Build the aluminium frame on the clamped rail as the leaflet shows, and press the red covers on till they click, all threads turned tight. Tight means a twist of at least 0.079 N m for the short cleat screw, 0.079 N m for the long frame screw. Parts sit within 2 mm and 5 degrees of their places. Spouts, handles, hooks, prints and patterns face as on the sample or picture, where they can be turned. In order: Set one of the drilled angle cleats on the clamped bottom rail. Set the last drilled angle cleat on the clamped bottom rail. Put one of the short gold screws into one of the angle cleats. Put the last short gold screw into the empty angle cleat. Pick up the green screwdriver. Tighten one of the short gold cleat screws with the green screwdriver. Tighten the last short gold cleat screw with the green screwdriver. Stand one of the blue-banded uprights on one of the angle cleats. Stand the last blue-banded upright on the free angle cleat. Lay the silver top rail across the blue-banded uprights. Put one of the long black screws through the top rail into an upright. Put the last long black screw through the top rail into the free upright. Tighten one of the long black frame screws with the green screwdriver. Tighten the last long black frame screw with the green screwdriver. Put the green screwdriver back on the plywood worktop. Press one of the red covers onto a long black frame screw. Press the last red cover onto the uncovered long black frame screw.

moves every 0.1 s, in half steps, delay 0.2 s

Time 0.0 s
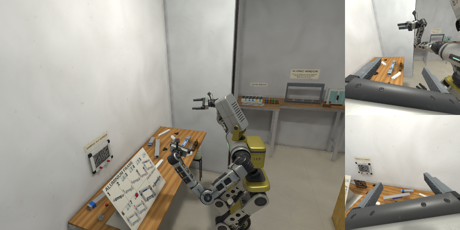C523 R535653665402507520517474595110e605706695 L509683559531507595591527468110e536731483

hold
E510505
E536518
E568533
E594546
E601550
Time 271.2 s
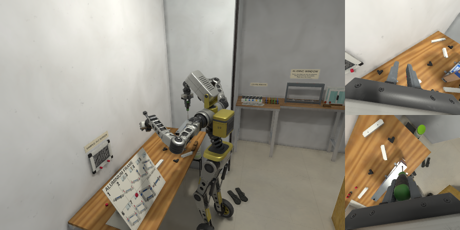C523 R527677716500600501587500550028e596627736 L435678606458564564590519540022e498660514

R500504500498482501500
hold
R498500501500496500500
R498496501
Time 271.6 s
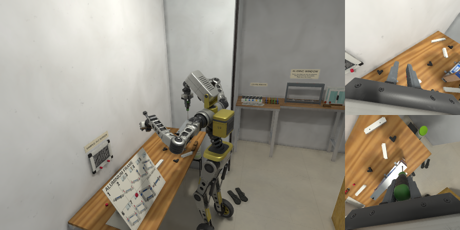C523 R527677716499600500582500557028e596628737 L435678606458564564590519540022e498660514

R500490500
R500486500
R500486500
hold
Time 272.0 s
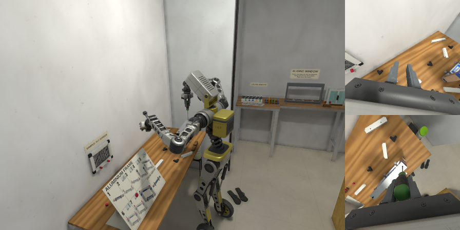C523 R527675716499600500582500557028e596628737 L435678606458564564590519540022e498660514

hold
hold
R499488498500496500500
R498478497500490500500
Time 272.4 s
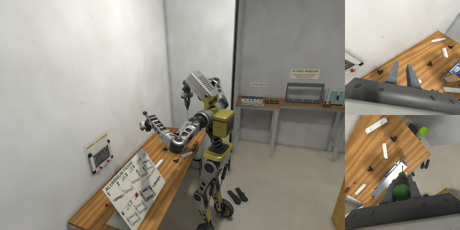C523 R527674716499600500582500557028e596627736 L435678606458564564590519540022e498660514

R490476487502470499500
R484480479502448499500
R478484474502432499500
R476488471503424498500e466492491
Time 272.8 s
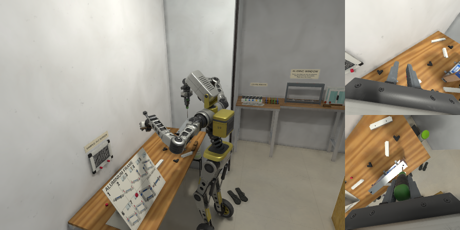C523 R524669713500600501563499578028e592626735 L435678606458564564590519540022e498660514

R477488470504422499500e466490488
R476488468502422499500e466496491
R477490470502422499500e464500492
R477492470502420499500e466500491
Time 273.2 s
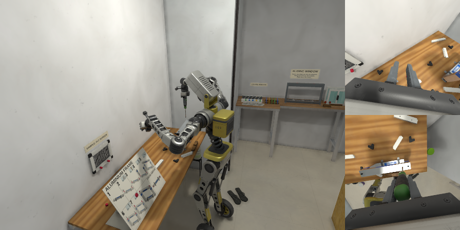C523 R519667707500600503516497599028e585625733 L435678606458564564590519540022e498661514

R478492467502420499500
R479492466502422499500
R479494466502422499500
R481496464500422497500
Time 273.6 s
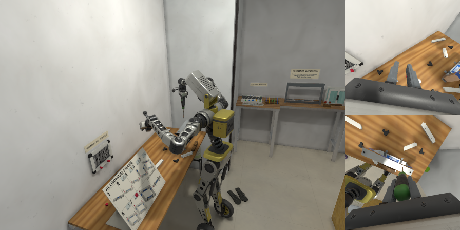C523 R515665700499600504458496590028e577625731 L435678606458564564590519540022e498661514

R481496464502422496500
R481496462502422496500e466500485
R483498460500422497500e468500484
R484500459500420497500
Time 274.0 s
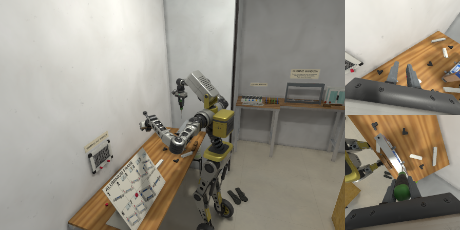C523 R510665692499600505414497551028e569626729 L435678607458564564590519540022e498661514

R486502461500420497500e470500483
R486502458500422497500e477488480
R488504457500422497500e474494479
R489504458500422497500e470506483
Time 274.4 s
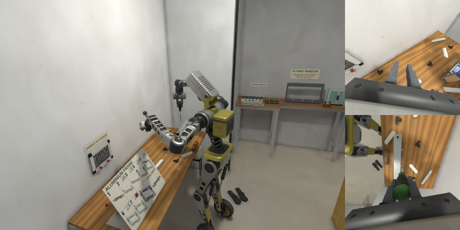C523 R507665683499600504400499494028e563625725 L435678607458564564590519540022e498661514

R489506458499422498500e466514485
R490508457499422498500e465514484
R491508454500420497500e468512481
R492508453500420497500e474498475
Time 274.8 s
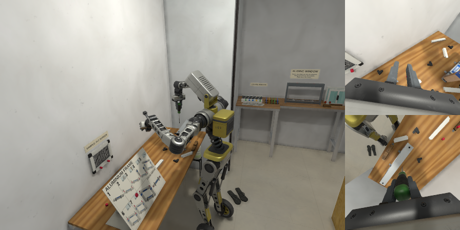C523 R504667673498600503425501434028e556628721 L435678607458564564590519540022e498661514

R494510455498422497500e478496477
R495512456498422497500e474506479
R496514455499422498500
R495514454499424498500
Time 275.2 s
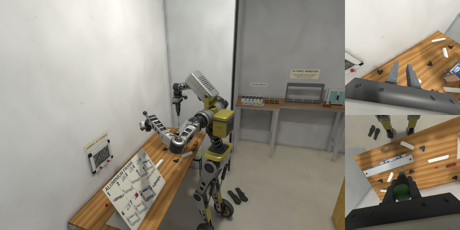C523 R503669664499600501468501405028e550628716 L435678606458564564590519540022e498661514

R496512461499432498500
R496512468499444498500
R498512481499466498500
R498512491500486500500
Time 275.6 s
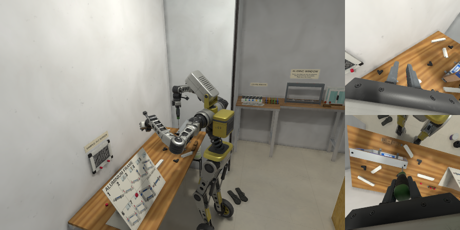C523 R502672654500600500522500402028e544633712 L435678606458564564590519540022e498661514

R499508498500496500500
hold
hold
hold
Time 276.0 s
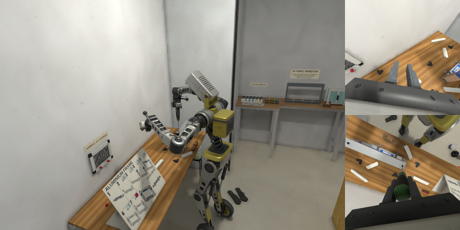C523 R502673654500600500525500403028e543634712 L435678606458564564590519540022e498661514

R503506500
R503512500
R501512502
R501510502500506500500
R500506500500544500500
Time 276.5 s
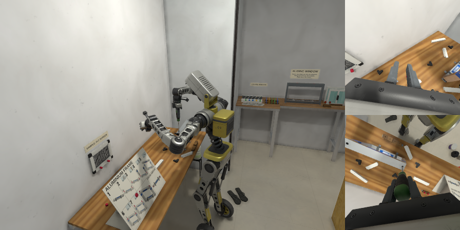C523 R502676654500600500525500403028e543635712 L435678606458564564590519540022e498661514

R500506500500586500500e509480498
R500506500499606498500
R500506500499608498500
R500504500502608499500e512470493
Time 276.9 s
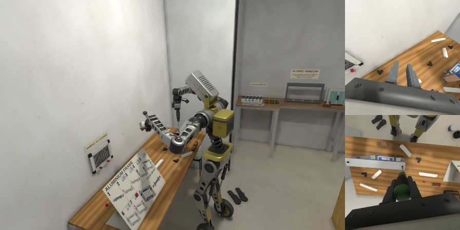C523 R502676654499600500473500404028e544632712 L435678606458564564590519540022e498661514

R500504500502610499500
R500504500500610500500
R501504502500608500500e514470492
R501504502500608500500
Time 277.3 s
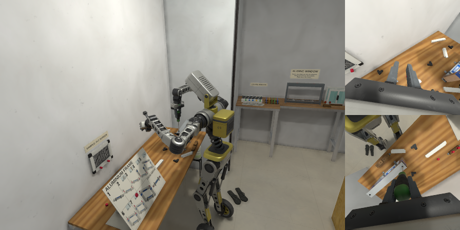C523 R502676654500600500412500453028e547626711 L435678606458564564590519540022e498661514

R500504500500610500500
R500504500499610498500e514468485
R500504500500608497500
R500504500502608499500
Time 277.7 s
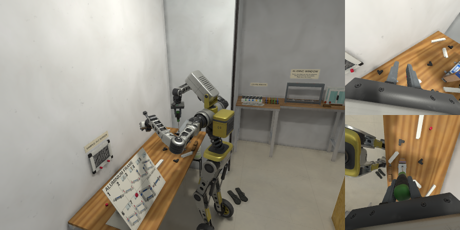C523 R502676654500600500405500532028e550619708 L435678606458564564590519540022e498661514

R500504500502610499500
R501504502500610500500e518466477
R501504502500608500500
R502504499500608500500
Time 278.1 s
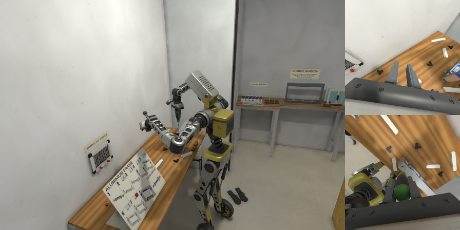C523 R502676654500600500458500591028e554612704 L435678606458564564590519540022e498660514

R502504499502608499500e518466467
R500504500500608497500
R500504500499610498500
R501504502500610500500
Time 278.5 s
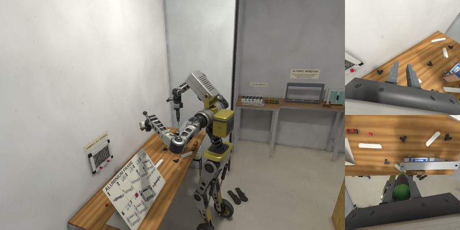C523 R502676654500600500546501589028e557605698 L435678606458564564590519540022e498660514

R502504499502608499500e520470453
R502504499502608499500
R502504499502608499500
R501504502500610500500e508488474
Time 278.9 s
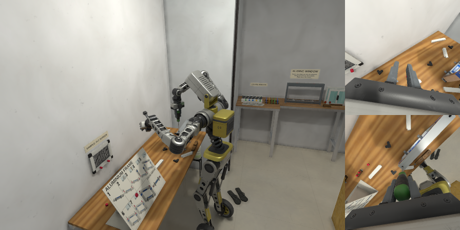C523 R502676654499600500596501528028e562599689 L435678606458564564590519540022e498661514

R501504502499602498500e501496492
R500504500499564498500
hold
R502504499502504499500
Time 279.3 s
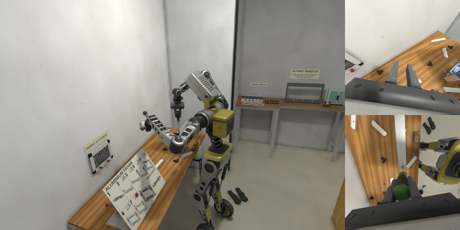C523 R502676654499600499595500470028e563597685 L435678607458564564590519540022e498661514

hold
hold
R500496500500496500500e497506512
R500490500500484500500e493512528
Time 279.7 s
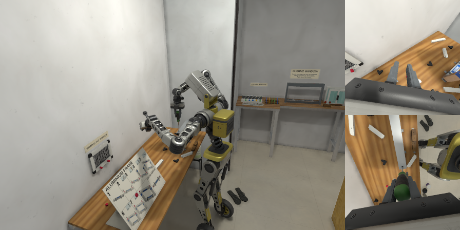C523 R502676654499600500595500470028e563597685 L435678606458564564590519540022e498661514

R500490500500450500500e486520541
R500494500500414500500
R500498500500396500500
R500500500500394500500
